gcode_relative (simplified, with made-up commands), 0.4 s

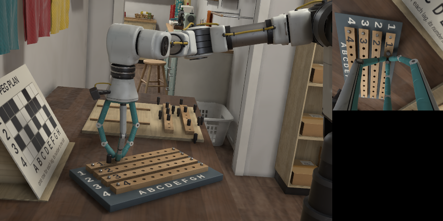R 593 59 52, 0 0 -100, 29 -96 0, 10, tips 0 -11 200, 9 6 200, -11 7 200. Base. Camera 471 1026 453, 1 -96 -27, -100 -3 9

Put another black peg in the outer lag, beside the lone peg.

G91 G1 X-0.1 Y-0.7 Z0.0 A0.0 B0.0 C0.0 S17.6
M100 (thumb) 0.0 -4.2 0.3
M100 (index) 4.7 2.1 0.2
M100 (middle) -3.1 1.7 0.0
